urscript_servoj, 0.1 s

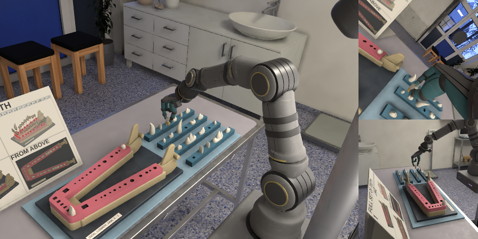R joints 8 17 -10 104 25 25 -31, 543 -108 980, 0 0 -100, 100 -8 0, 5, tips 13 27 105, 13 53 106, 6 37 55. Torso joints 536. Base. Camera -83 648 1608, 51 -67 -54, -77 -64 7
servoj([0.1439, 0.2990, -0.1689, 1.8105, 0.4313, 0.4335, -0.5488])
rq_move(238)
set_thumb([0.013, 0.027, 0.105])
set_index([0.013, 0.053, 0.106])
set_middle([0.006, 0.037, 0.055])
set_torso([0.536])
set_base([0.000, 0.000, 0.0000])

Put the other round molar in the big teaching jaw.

servoj([-0.1480, 0.1441, -0.2691, 2.0172, 0.1292, 0.3474, -0.1167])
rq_move(255)
set_thumb([0.013, 0.035, 0.103])
set_index([0.014, 0.044, 0.104])
set_base([0.000, 0.000, 0.0001])
